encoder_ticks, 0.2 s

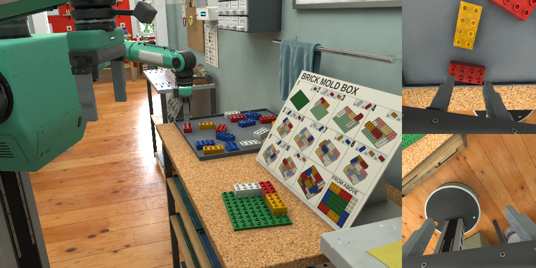R joints 128 58 -94 128 -57 100 -108, 382 -239 307, 0 0 -100, 0 -100 0, 110. L joints 85 101 -92 130 87 -85 42, 345 488 63, -1 -1 -100, 24 -97 0, 44. Torso joints 545. Base. Camera 649 -786 451, -18 92 -33, 98 18 -5
3499,2712,980,3505,1400,3182,819,110,3017,3200,1004,3522,3040,1085,2528,44,545,0,0,2048

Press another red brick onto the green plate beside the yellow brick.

3499,2712,980,3505,1400,3182,819,110,3014,3204,1001,3516,3038,1090,2520,76,545,0,0,2048
